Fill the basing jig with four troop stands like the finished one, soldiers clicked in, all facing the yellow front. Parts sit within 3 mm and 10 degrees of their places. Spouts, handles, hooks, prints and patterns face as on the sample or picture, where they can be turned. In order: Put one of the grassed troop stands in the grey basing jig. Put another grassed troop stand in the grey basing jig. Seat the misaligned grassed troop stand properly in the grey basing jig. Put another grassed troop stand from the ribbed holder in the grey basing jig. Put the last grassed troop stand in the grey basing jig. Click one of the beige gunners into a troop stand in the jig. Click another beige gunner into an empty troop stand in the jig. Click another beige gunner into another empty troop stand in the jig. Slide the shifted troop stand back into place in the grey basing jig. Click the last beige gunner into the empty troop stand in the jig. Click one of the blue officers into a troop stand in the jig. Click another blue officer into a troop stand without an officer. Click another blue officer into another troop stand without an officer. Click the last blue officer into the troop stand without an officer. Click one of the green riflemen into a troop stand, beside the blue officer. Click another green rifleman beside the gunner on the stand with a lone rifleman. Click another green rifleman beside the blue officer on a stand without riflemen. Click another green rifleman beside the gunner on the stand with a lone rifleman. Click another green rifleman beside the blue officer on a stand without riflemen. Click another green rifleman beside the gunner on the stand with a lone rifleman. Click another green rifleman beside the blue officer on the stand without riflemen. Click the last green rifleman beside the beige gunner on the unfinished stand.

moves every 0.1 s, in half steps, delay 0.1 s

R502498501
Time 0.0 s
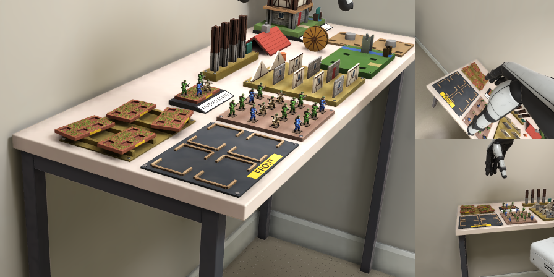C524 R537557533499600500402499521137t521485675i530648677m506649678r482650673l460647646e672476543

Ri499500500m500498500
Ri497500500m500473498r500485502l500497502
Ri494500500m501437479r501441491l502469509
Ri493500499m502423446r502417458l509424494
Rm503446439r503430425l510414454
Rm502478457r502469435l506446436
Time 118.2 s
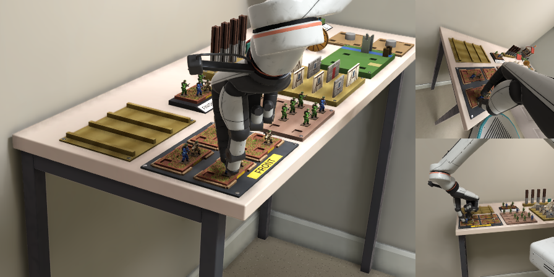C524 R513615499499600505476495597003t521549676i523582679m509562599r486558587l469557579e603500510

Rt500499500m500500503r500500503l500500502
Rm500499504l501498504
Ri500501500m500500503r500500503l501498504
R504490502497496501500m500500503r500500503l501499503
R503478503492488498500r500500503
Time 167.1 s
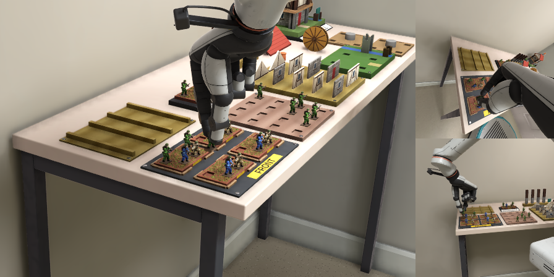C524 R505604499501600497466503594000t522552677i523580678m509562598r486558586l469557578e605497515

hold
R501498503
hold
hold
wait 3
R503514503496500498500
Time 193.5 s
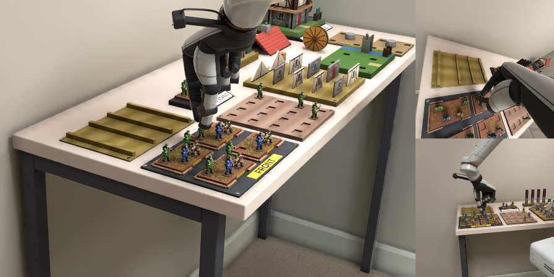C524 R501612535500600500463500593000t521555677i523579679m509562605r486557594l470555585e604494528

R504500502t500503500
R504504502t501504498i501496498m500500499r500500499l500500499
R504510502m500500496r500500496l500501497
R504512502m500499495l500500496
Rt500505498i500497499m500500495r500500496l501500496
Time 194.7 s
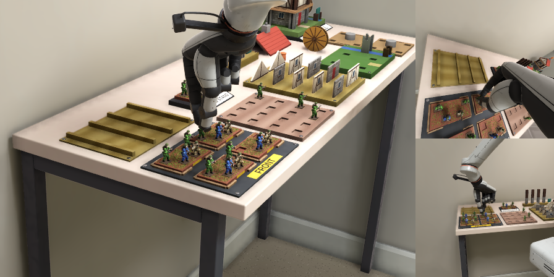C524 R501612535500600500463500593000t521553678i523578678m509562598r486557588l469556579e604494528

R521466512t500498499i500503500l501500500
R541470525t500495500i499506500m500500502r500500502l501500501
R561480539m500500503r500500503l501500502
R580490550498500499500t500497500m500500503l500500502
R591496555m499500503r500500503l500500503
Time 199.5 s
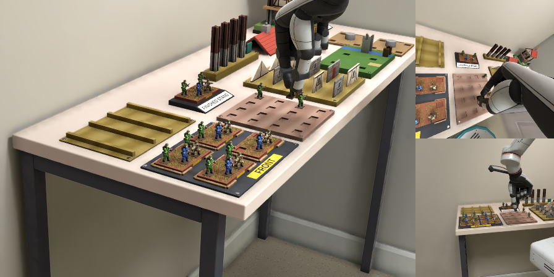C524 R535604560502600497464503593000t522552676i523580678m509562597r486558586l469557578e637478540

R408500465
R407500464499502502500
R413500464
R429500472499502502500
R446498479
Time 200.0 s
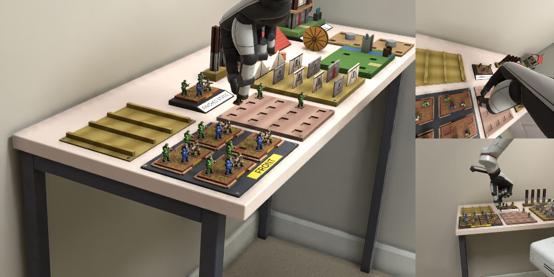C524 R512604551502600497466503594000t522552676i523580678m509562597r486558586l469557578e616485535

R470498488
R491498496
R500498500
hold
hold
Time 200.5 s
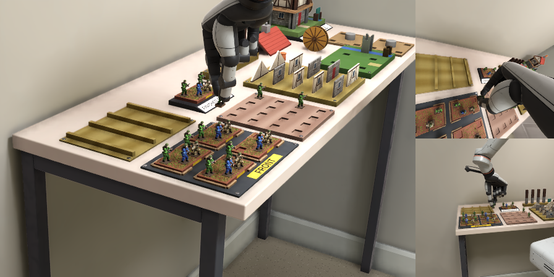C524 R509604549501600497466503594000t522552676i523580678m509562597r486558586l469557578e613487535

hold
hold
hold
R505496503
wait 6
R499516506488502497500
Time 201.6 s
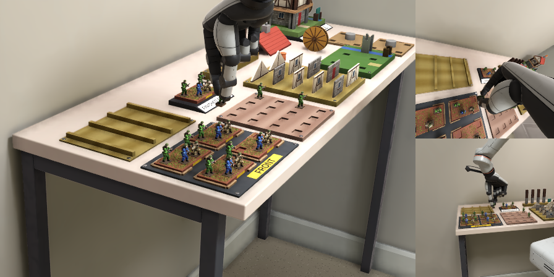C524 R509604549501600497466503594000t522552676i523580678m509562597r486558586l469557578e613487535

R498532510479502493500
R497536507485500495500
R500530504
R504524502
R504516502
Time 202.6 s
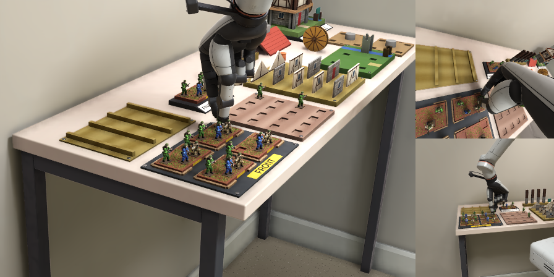C524 R509615550505599487467514593000t522552676i523580678m509562597r486558586l469557578e608490537

Rt500502500i500499500
Rt501500500i500499500
Rt500499500i500501500
Rt500498500i500502500
Rt500498500i500503500
hold
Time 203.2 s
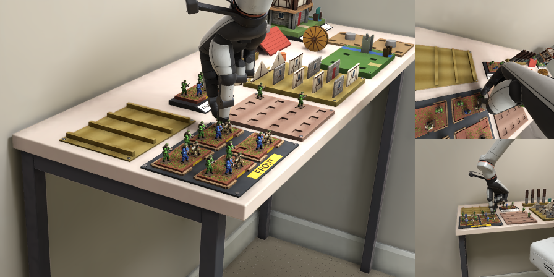C524 R509615550505599487467514593002t522550677i523583678m509562597r486558586l469557578e608490537

Rt500498500m500500503r500500503l500499502
Ri499501500l501498503
R503492499507498503500i499501500m500500503r500499504l501498504
R504482495521494507500i499501500m500500503r500500503l501500502
R505478494524492509500m500500503r500500503l500500503
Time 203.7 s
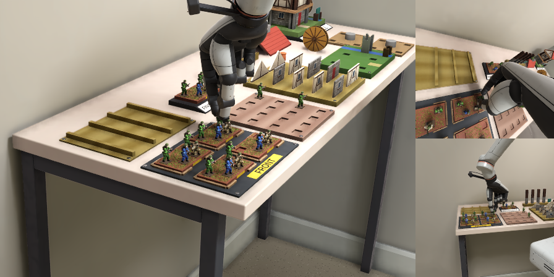C524 R509613550502600494465507593004t522548677i522584678m509562601r486557591l470555582e609489535

Rm500500503r500500503
Rm500500503
hold
Rt500505500i501495500
R503498499
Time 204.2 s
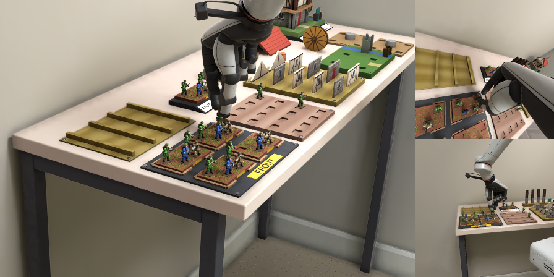C524 R509612550500600500463500593000t522550677i523582678m509562605r486557594l469555584e610489534

Rt500505500i501495500
Rt499505500i500495500
R504498502t499505500i500495500
Rt500505500i501495500
Rt501502499i501497499
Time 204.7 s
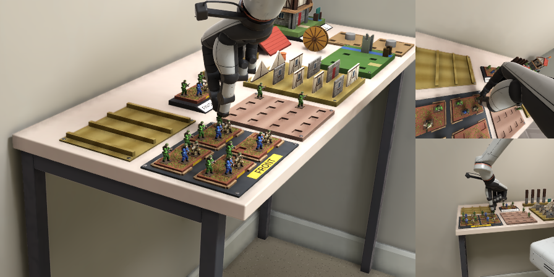C524 R509612550500600500463500593000t521556677i523577679m509562605r486557594l469555584e610489534

R502500501t501503498i501496498m500500497r500501497l501501497
R502502501m500499495r500500496l501501496
Rt500506499i500495499r500500496
R504504502m500500496r500501496l500501497
R504510502
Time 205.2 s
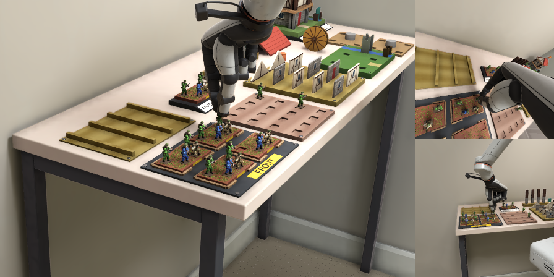C524 R509612550500600500463500593000t521556677i523576678m509561600r486557589l470556580e610489534

R505512503
Rm500500498r500501498l501500499
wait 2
R506504501t500503499i500498499r499500500
R505498503t500501500i500499500m500500501r500500501l500500501
R509484504t500499500i500501500
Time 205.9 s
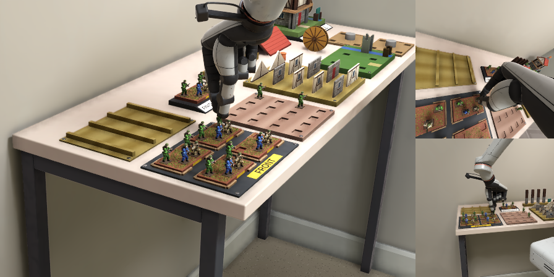C524 R509612550500600500463500593000t522555677i523577679m509562597r486558586l470557578e610489534

R516470509t500498500i500501500
R530468525t500497500i500503500m500500501
R549478542t500493500i499508500m500500503r500500503l500499502
R569488556498500499500t500495499l501498504
R581494564m500500503
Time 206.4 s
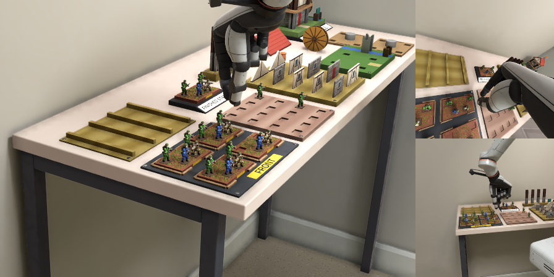C524 R517607556500600499463500593000t521550677i523581678m509562600r486558589l469556580e621483538

R586498568498500499500m500500503r499500503l500500503
R586498568498500499500m500500503l500500502
R584498567498500499500m499500503r500499502
R582498566499500497500r500499502
R571502557
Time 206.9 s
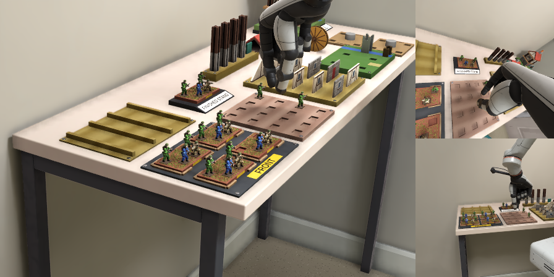C524 R543606577500600497462503592004t522548676i522584679m509562605r486558593l470555584e640477543

R555506543m500500501
R530506525501500498500
R513504510
hold
hold
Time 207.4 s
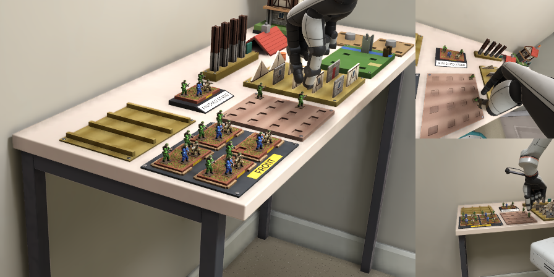C524 R551608583501600496462504592004t522548676i522584679m509562606r486557594l470555584e645476543

hold
hold
hold
hold
R498500499
hold
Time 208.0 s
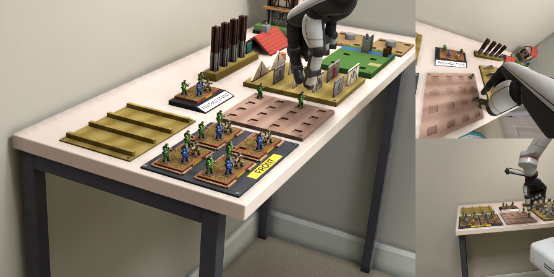C524 R551608583502600497462504592004t522548676i522584679m509562606r486557594l470555584e645476543

hold
hold
R500506500
R500516500
R500524500
R500528500
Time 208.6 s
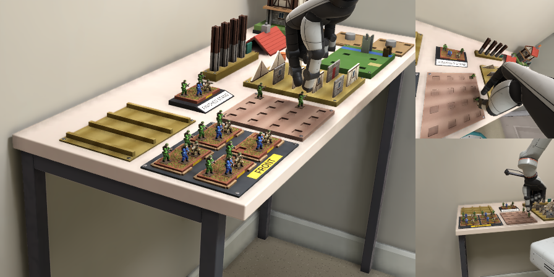C524 R550611583502600497462504592004t522548676i522584679m509562606r486557594l470555584e642476544

R502526501
R502518501t500502500i501496500
R502510501t500505500i501494500
R502504501i501493500
Rt499504500i500493500
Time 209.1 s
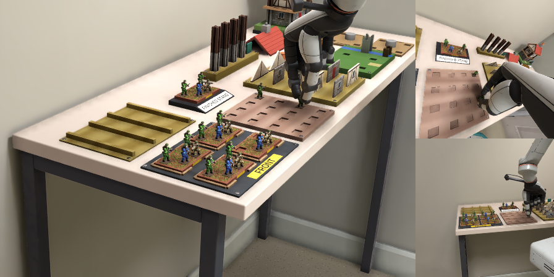C524 R550616583502600497462504592000t522551677i523581679m509562606r486557594l470555584e638477544

Rt500502499i500496498m500500499r500500499
Rt501503498i501495497m500500496r500500497l501501497
Rt501503499m500499495r500500496l501501496
R500498500i501497499m500500495r500500496
R500484500m500500496r500501496l500501497
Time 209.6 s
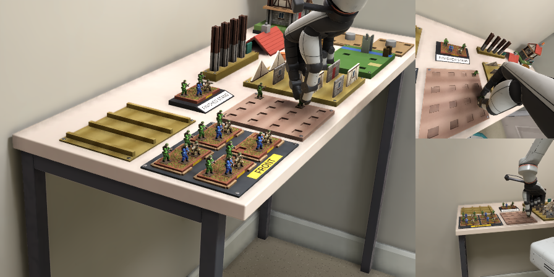C524 R550616583502600497462504592000t521550677i523579678m509561601r486557590l470556581e638477544

R501466498
R497448492
R490442482t500504499i500497499m500500498r500501499l501500499
R477456459
R464480435500502500500
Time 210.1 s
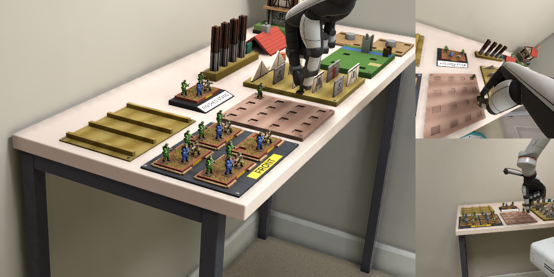C524 R548604578501600497462503592000t521551677i523579678m509562597r486559587l470557578e646476542

R456498418
R449500409
R450500407498502499500
R449500406
R449502406
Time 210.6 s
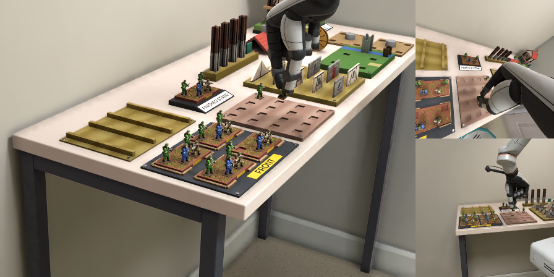C524 R535603554501600498464502593000t521551677i523579678m509562597r486559587l470557578e633478538

R449500404
R449500404497502501500
R452500412
R461500427
R469500444
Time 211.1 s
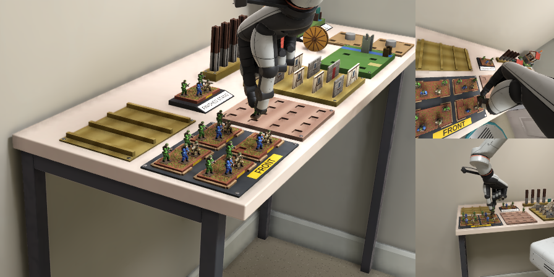C524 R522604531501600498465503594000t521551677i523579678m509562597r486559587l470557578e620484529

R483500470
R494500489
hold
hold
hold
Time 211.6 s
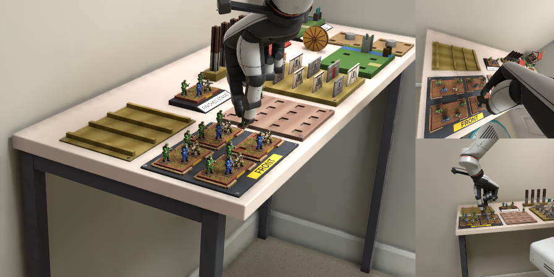C524 R519604525501600497465503594000t521551677i523579678m509562597r486559587l470557578e618486527

hold
hold
R503496503t501504498r500500499
hold
hold
hold
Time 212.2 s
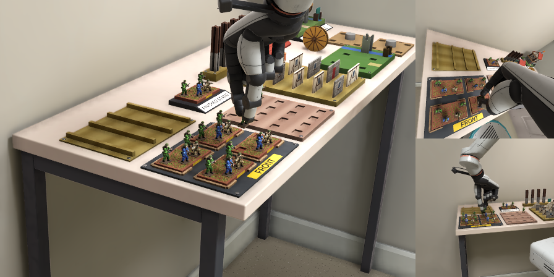C524 R519604525501600497465503594000t521551676i523579678m509562597r486559586l470557578e618485527

hold
hold
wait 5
R501514503496500498500
R498532504493500497500
R500538504
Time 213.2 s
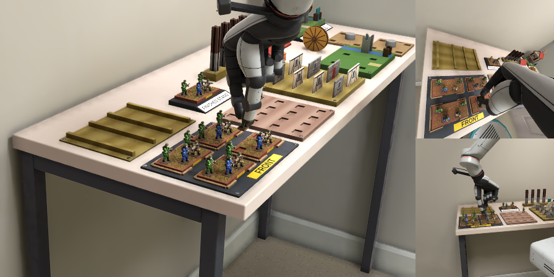C524 R518608525502600494465506594000t521551676i523579678m509562597r486559586l470557578e616486527

R501530503
R502522501
R504516502
R504512502
R502508501
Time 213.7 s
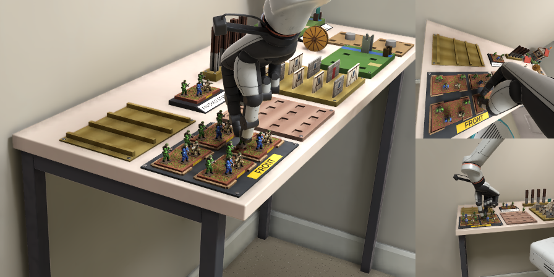C524 R518614525503600494465507593000t522551676i523579678m509562597r486559586l470557578e613488527

hold
hold
hold
Rt501502500i500499500
Rt500499500i500499500
Ri500501500
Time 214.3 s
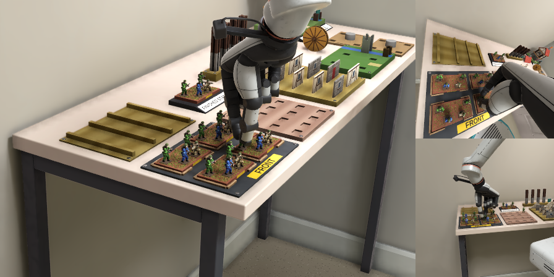C524 R518615525502600494465507593000t522550676i523579679m509562597r486559586l470557578e613488526

Rt500498500i500502500
Rt500498500i500503500
Rt500497500i500503500
Rt500498500i499505500m500500503r500499502l500499502
Rt500500501m500499504r500498504l500498503
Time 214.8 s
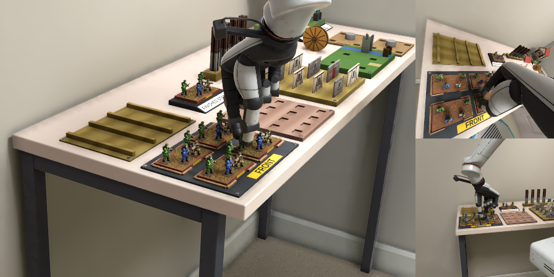C524 R518615525502600494465507593005t521547676i523583678m509562597r486558587l470557578e613488526

Rm500499505r500498504l500498504
Rt500501500m500500503r500500503l500500502
R504492502504498502500m500500503r500500503l501500502
R504480500511496505500m500501503l501500502
R503478497511496505500r500500502l501500502
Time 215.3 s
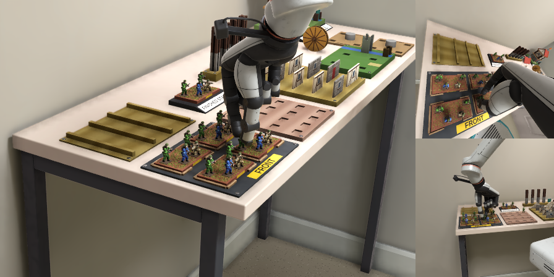C524 R518612525500600498463502593005t521548676i522586679m509562604r486557592l470555583e614488526

R503488499
R501498503502498501500m500500501
hold
R502498501500500500500t500504500i501494500
R504498502
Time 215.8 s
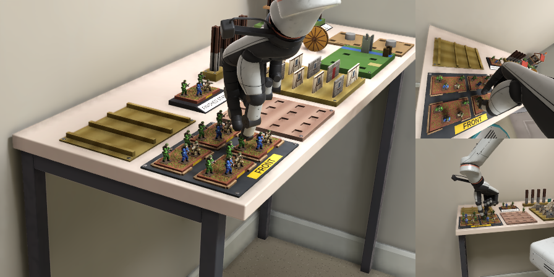C524 R518612525500600500462500593002t521549676i523583679m509562606r486557593l470555584e615487525

Rt500504500i501493499
Rt500504500i500494499
Rt500504500i500495500
Rt500504500i500496500
Rt500502500i500499500
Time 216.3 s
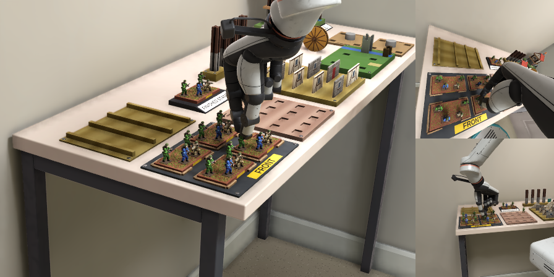C524 R519612525500600500462500593000t522554677i523576679m509562606r486557593l470555584e615487525

Rt500503499i501497499m500500498r500500499l500500499
R502500501m500500496r499501497l500501497
Rt500504499i501495499m500499495r500500496
R502502501m500500495r500500496l501501497
Rm500500496r500501496l500501497
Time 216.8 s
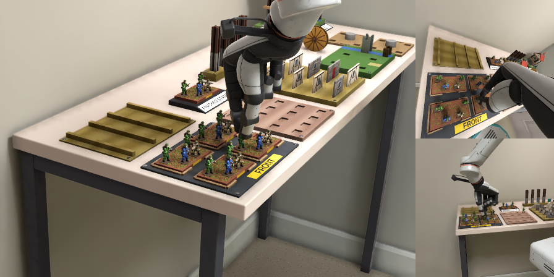C524 R518612525500600500462500593000t521555677i524575679m509561600r486557589l470556581e614487525

R504506502m500501497
R504510502
R504512502
hold
R505510503
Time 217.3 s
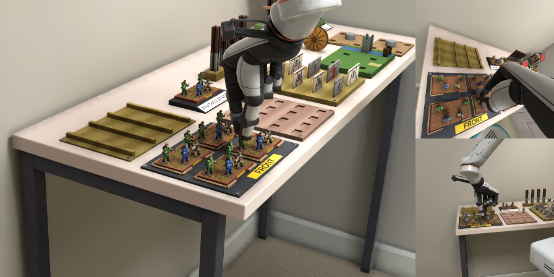C524 R518612525499600500462500593000t521554677i524575679m509562597r486558587l469557579e614488525

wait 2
R505504503t501502499i500498499
R505496503t500501500i500499500
R504484506t500499500i500501500
R505472513t500498500i500502500
R507470532t500497500i500503500
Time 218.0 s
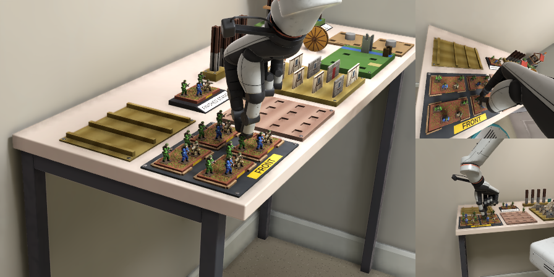C524 R519609527500600500462500593000t521552677i524576679m509562597r486558587l469557579e616487526

R511476553498500499500t500493500i499509500m500500504r500500503l500500502
R515486577t500496500m500499506
R517494592t500498500m500500503l500500502
R518498596m500500503r500500503l500500502
R519498599498500499500i499501500m500500503l500500502
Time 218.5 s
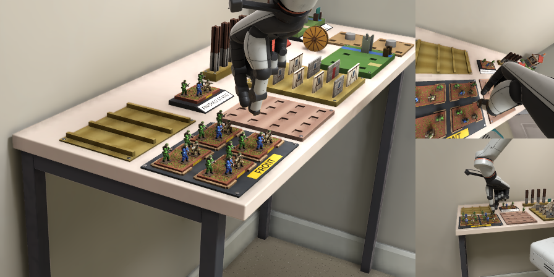C524 R523606550501600499462502592004t521548677i523584679m509562603r486558591l469557582e622482535

R520498601r500500503
R519498599r500499502l501499501
R519498599r500499502l501499501
R519498599500500500500l501499501
R518498601l501499501
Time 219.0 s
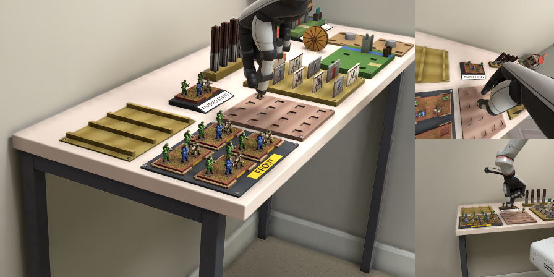C524 R528606578502600496462504592004t521548677i522585679m509562605r486557594l470556584e627480543

R518500596
R515502577502502501500
R513506559
R507506534
R502504514502500501500
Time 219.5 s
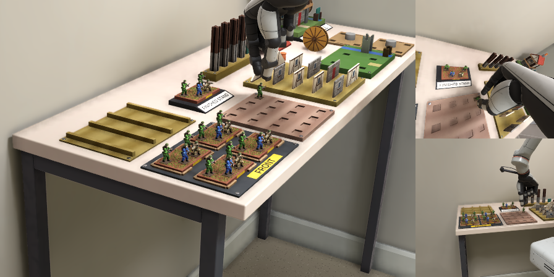C524 R531608594501600496462504592004t521548677i522585679m509562605r486557594l470555584e627480548

hold
hold
hold
hold
hold
R503500499
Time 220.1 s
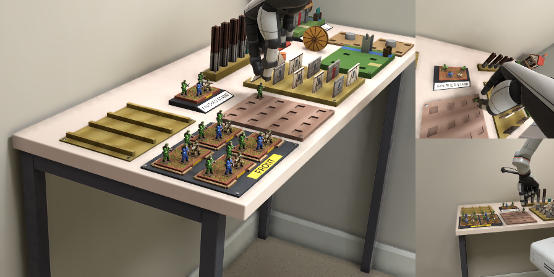C524 R531608594501600497462503593004t521548677i522585679m509562605r486557594l470555584e627481548

hold
hold
hold
R500506500
R498514499
R498524499
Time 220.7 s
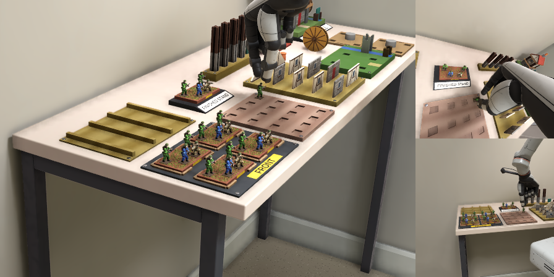C524 R530610594501600497462503592004t521548677i522585679m509562605r486557594l470555584e626481548

R501528498
R503524499
R502516501t500504500i500496500
R502508501t500506500i501494500
R502504501t500506500i501493500
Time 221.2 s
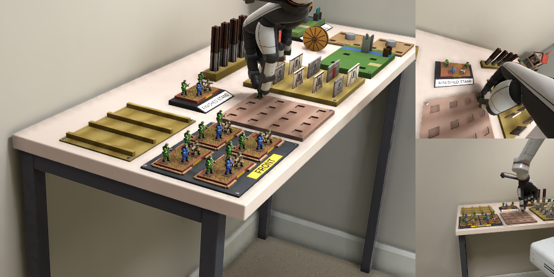C524 R530616594501600497462503593000t521551677i522582679m509562605r486557594l470555584e622483549

R502502501t500503500
Rt501504498i501495498m500500499r500500498l500500499
Rt501505498m500500496r500500496l500501497
Rm500499495r500500496l500500496
R503496499m500500495r500500496l501501497
